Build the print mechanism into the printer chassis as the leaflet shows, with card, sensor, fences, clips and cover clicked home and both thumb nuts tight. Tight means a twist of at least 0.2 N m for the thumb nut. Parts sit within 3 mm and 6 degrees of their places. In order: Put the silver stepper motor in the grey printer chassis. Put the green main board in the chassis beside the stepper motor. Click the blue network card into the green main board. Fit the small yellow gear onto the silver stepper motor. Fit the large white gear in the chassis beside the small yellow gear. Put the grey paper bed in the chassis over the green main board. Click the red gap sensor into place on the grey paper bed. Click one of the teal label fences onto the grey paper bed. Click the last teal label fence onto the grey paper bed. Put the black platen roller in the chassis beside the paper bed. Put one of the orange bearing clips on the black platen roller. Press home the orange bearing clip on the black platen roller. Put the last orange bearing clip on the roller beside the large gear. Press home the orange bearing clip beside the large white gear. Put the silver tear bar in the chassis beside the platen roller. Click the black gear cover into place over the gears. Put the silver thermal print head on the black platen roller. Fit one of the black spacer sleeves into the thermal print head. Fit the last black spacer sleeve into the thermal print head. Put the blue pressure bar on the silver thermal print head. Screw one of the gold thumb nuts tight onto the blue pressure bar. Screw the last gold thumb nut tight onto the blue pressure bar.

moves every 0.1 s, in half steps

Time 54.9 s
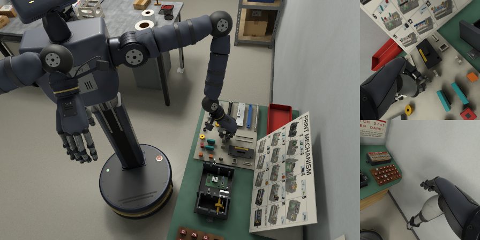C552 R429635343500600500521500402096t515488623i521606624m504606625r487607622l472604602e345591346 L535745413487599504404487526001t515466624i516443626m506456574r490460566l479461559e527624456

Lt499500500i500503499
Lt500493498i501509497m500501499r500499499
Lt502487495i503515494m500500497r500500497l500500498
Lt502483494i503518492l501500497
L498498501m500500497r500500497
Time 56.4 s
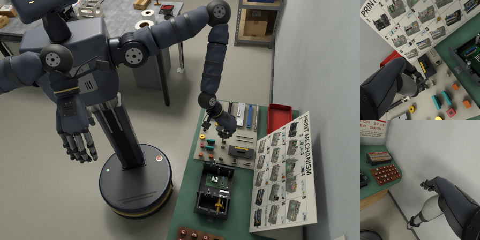C552 R429635343500600500521500402096t515488623i521606624m504606625r487607622l472604602e345592346 L531725400489599503404489526000t515465624i516446626m507456564r490459557l479460552e525615458

L473444416498500496500
L472450412498500496500
L471456410498500496500i503517493r500498499l500499499
L472462407498500496500
L471468406500500496500
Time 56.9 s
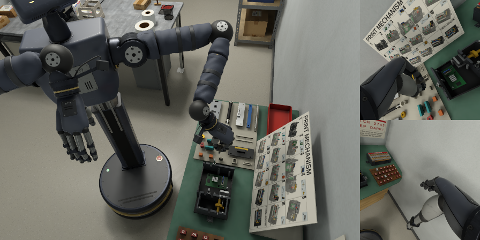C552 R429635344500600500521500402096t515488623i521606624m504606625r487607622l472604602e345592346 L524713375493600502404492526000t515465624i516446626m507455563r490457556l478458551e528632454

L470472404499500494500
L471480401498500495500
L469488402498500495500
L467498401498500495500e467584401
L467510403498500495500
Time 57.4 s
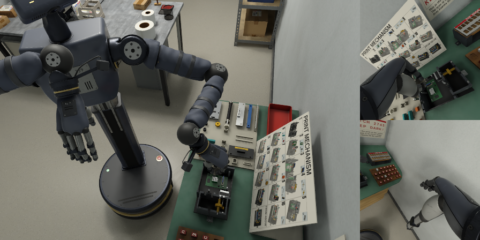C552 R429635343500600500521500402096t515488623i521606624m504606625r487607622l472604602e345591346 L516709348497600501404497526000t515465624i516446626m507455563r490457556l478458551e523664432

L469528406498500495500
L474548417
L480566436498500496500
L487576457498500496500
L493574479
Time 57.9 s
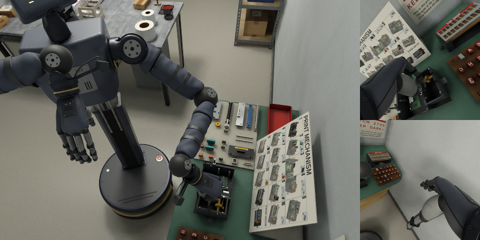C552 R429635343500600500521500402096t515488623i521606624m504606625r487607622l472604602e345591346 L510724330500600501403499526000t515465624i516446626m507455563r490457556l478458551e512677414

L499564492
L500550500e495512502
L501534502
L503516501
hold
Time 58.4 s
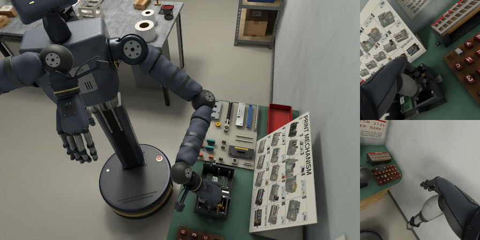C552 R429635343500600500521500402096t515488623i521606624m504606625r487607622l472604602e345592346 L510734329500600500403500526000t515465624i516446626m507455563r490457556l478458551e510681414

hold
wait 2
L503502501500496500500
L504506500
L502508499
L500510500
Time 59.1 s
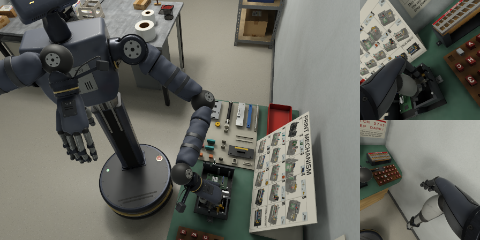C552 R429635343500600500521500402096t515488623i521606624m504606625r487607622l472604602e345592346 L511735329500600500403500524000t515465624i516446626m507455563r490457556l478458551e509681413

L500512500
L501512502
L499510503
L498510501
L500512500
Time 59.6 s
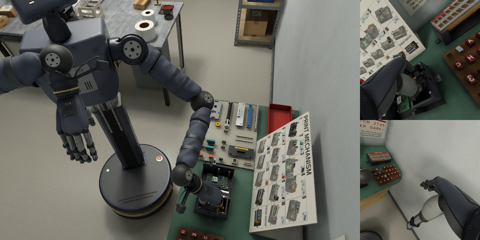C552 R429635343500600500521500402096t515488623i521606624m504606625r487607622l472604602e345592346 L511738329500600500403500524000t515465624i516446626m507455563r490457556l478458551e508682414

L500512500
L500510500
L500510500
L500510500
L500510500
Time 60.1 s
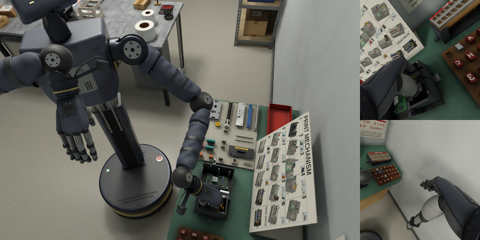C552 R429635343500600500521500402096t515488623i521606624m504606625r487607622l472604602e345592346 L511742329500600500403500524000t515465624i516446626m507455563r490457556l478458551e507683413

L500508500
hold
hold
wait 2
L499498503
L499494503
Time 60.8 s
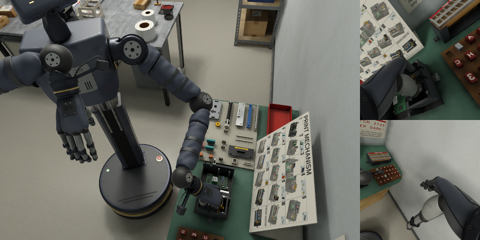C552 R429635343500600500521500402096t515488623i521606624m504606625r487607622l472604602e345592346 L511742330500600500403500524000t515465624i516446626m507455563r490457556l478458551e507683414

L500490500
L500488500496502500500
L501492502489504500500
L500500504490504502500
L502506504t503483494
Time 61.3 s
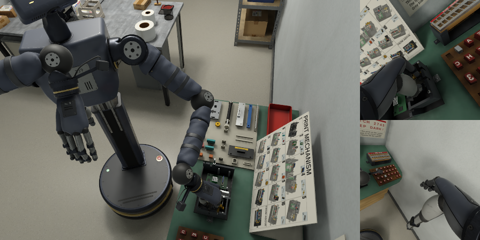C552 R429635343500600500521500402096t515488623i521606624m504606625r487607622l472604602e345592346 L511740330500600496403501526000t515465624i516446626m507455563r490457556l478458551e509683416

L500510500
L500512500
L500510500
hold
hold
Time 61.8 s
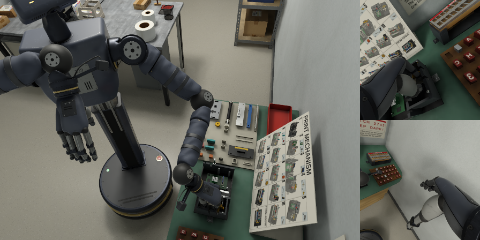C552 R428635344500600500521500402096t515488623i521606624m504606625r487607622l472604602e345592346 L511742330499600494404501527000t516465624i516446626m507455563r490457556l478458551e509683417

hold
hold
L499500503
L499496503
L500492500499500498500
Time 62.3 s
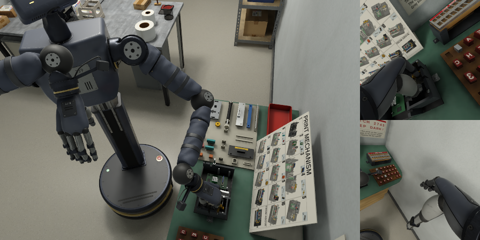C552 R429635343500600500521500402096t515488623i521606624m504606625r487607622l472604602e345592346 L511742330499600495404500527000t516465624i516446626m507455563r490457556l478458551e509683417

L500490500
L500494500502500499500
L500500500
L500508500
L500512500
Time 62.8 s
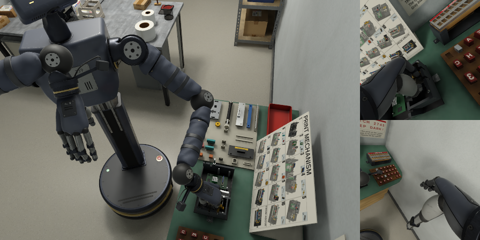C552 R429635343500600500521500402096t515488623i521606624m504606625r487607622l472604602e345592346 L511742330500600495404501527000t516465624i516446626m507455563r490457556l478458551e509683416

L500510500
hold
hold
Lt501484494
hold
hold
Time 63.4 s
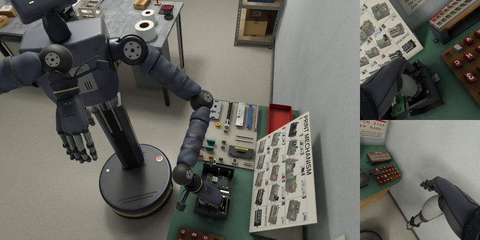C552 R428635343500600500521500402096t515488623i521606624m504606625r487607622l472604602e345592346 L511742329500600495404501527000t516465624i516446626m507455563r490457556l478458551e508684416

L501498502
L498490501
L500482500e509488500
L500474500
L498468501
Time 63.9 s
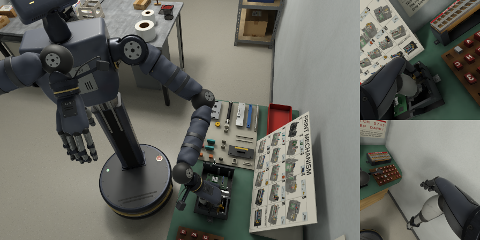C552 R429635343500600500521500402096t515488623i521606624m504606625r487607622l472604602e345592346 L511740330500600495404501527000t516465624i516446626m507455563r490457556l478458551e510682416

L498468501
L500480500
hold
L500500500
hold
hold
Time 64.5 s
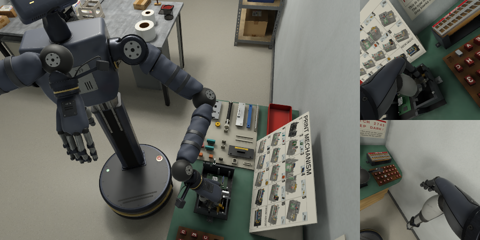C552 R429635343500600500521500402096t515488623i521606624m504606625r487607622l472604602e345592346 L511735330500600495404501527000t515465624i516446626m507455563r490457556l478458551e511681416

hold
L499502498505498498500
L498504496515492493500
L498506496515492495500
L499510498
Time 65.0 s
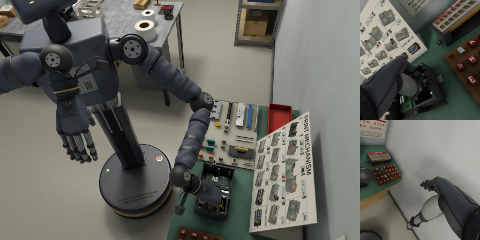C552 R429635343500600500521500402096t515488623i521606624m504606625r487607622l472604602e345592346 L511736329502600504403501523000t515465624i516446626m507455563r490457556l478458551e508682412

L500510500502500499500
L501510502
L501510502
L500512500
L500512500
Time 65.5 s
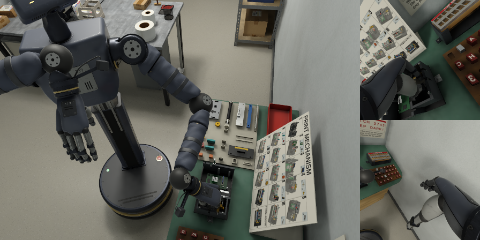C552 R429635343500600500521500402096t515488623i521606624m504606625r487607622l472604602e345592346 L511739329503600504403502523000t515465624i516446626m507455563r490457556l478458551e507683411

L500510500
L501510502
L501512502
L500512500
L500510500
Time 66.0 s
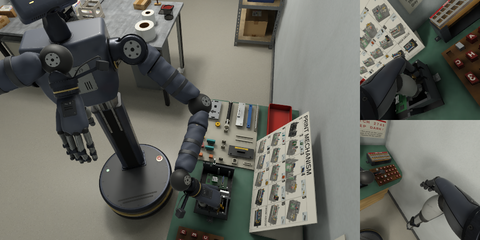C552 R429635343500600500521500402096t515488623i521606624m504606625r487607622l472604602e345592346 L511742329503600504403502523000t515465624i516446626m507455563r490457556l478458551e506684411

L498506501
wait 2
L500504500
Lt502487496i502512495
Lt501496499i501504499
L501504502500498500500t500501500i500499500
Lt500502500i500498500
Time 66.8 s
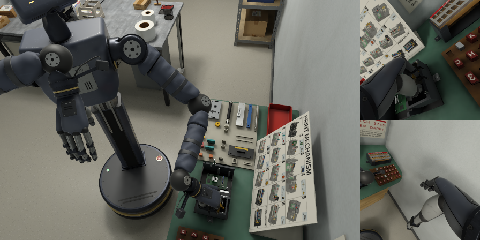C552 R428635343500600500521500402096t515488623i521606624m504606625r487607622l472604602e345592346 L511742329503600503403502522001t515466624i517445626m507455563r490457556l478458551e506684411

L500502500502500499500t500503500i499497500
L500494500t500503500i499497500
L500484500
L498474501t500501500i500496500m500500502r500501502l500501501
L498466501t500499500m500502506r500502506l501502505
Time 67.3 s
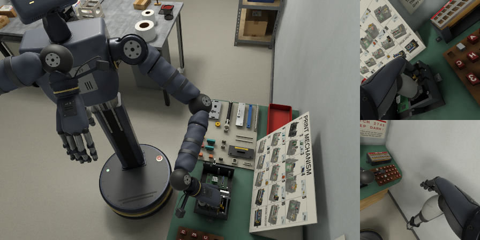C552 R429635343500600500521500402096t515488623i521606624m504606625r487607622l472604602e345592346 L511740330503600504403502522006t515469624i516441626m507455563r490457556l478458551e506683411

L500454500m500501504r500501504l500502504e514480498
L500450500m500501507r500503504l501502504
L500466500r500502504l500501504
Lm499500505
hold
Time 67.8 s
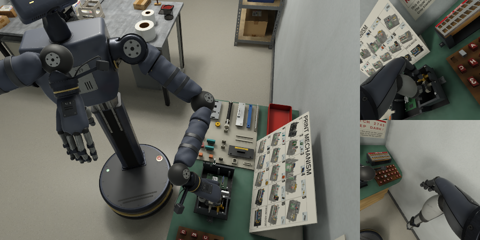C552 R429635343500600500521500402096t515488623i521606624m504606625r487607622l472604602e345592346 L511731330503600504403502522006t515468624i516438626m507457572r490461564l478461558e509680411

Lm500500502r500500502l501500502
Li499499500
Lt500505501i499493501m500500505
Lt499518503i501479502m499496521r500499500
Lt500533502i504467501m498475543r500499500
Lt500537498i508465497m499452545
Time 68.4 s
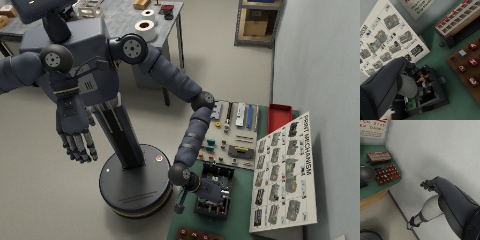C552 R429635343500600500521500402096t515488623i521606624m504606625r487607622l472604602e345592346 L511731330503600504403502522034t514485627i516418628m505453596r490460565l479461560e509680411

Lt501527496i506476496m501443529r500500501
Li505489497
Lm501480500
hold
Lm500497500
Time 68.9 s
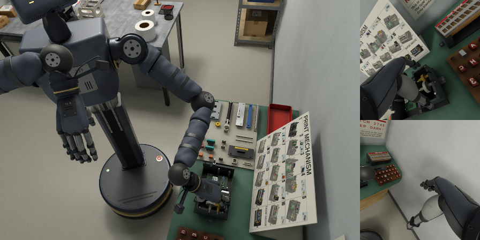C552 R429635343500600500521500402096t515488623i521606624m504606625r487607622l472604602e345592346 L511731330503600504403502522096t515511623i524396625m506395625r490460566l479461560e509680411

hold
hold
L503494516t500492501i500504500m500504500
L506488537t500484501i500512500m500512500
L508488562498502501500
L510494581t500495500m500512500
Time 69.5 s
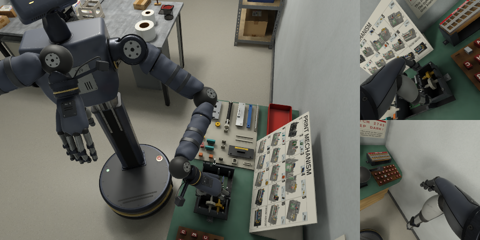C552 R429635343500600500521500402096t515488623i521606624m504606625r487607622l472604602e345592346 L512729337503600504403502523078t515498624i524408626m506403625r490460566l479461560e513678418

L513498597t500497500i500501499m500505500
L515502607500500500500i500503500m500505500e543452590
L517502611t500495500m501500500
L515504612t500490500i500505501m500503500r500499498l500500499
L513506612498502501500t500497500i500502500m500502500r500499500l500500499
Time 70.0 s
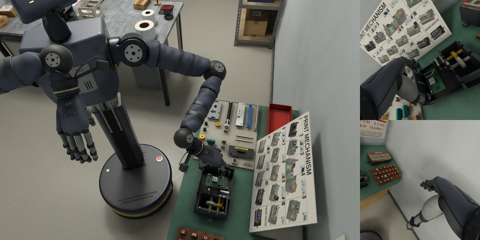C552 R429635343500600500521500402096t515488623i521606624m504606625r487607622l472604602e345591346 L516729366503600503403503523067t515493624i524412625m506409625r490460566l479461560e523665442

L515506612t500502500i501500500l500500501
L515508612i500499500r500500501l500500501
L514508610i500499500
L514508610
L514510610500502500500
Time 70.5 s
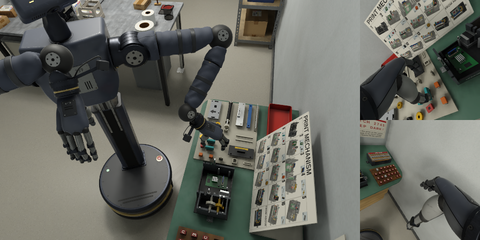C552 R429635343500600500521500402096t515488623i521606624m504606625r487607622l472604602e345591346 L520731396503600501403503524067t515494624i524412626m506411625r490459566l479461560e528634454

L515512612
L517512611499500503500
L517514611
L515514612500500500500
L514516610
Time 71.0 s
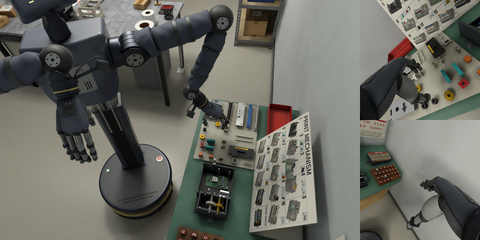C552 R429635343500600500521500402096t515488623i521606624m504606625r487607622l472604602e345591346 L524735427502600500403502525068t515494624i524412625m506411625r490459566l479461560e527617452

L514518605500500500500
L512516586e498506516
L510514566498502501500e494508540
L509512555e491506552
L507514554e488510556
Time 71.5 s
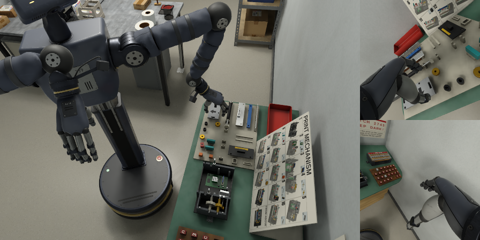C552 R429635343500600500521500402096t515488623i521606624m504606625r487607622l472604602e345591346 L527739449502600499404503526068t515494624i524412625m506411625r490459566l479461560e526617459

L505520555e486516557
L506524552e485520555
L503528536e491522539
L501530517e497530519
L500522504e502522504
